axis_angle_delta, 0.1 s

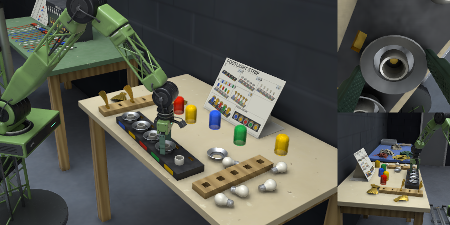R 836 -80 53, 0 0 -100, -1 -100 0, 85. Base. Camera 1202 -1546 959, -21 87 -44, 97 23 0

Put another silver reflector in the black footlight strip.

position: 0.0 0.0 -0.3; gripper: 8.4
base: 0.0 0.0 0.0
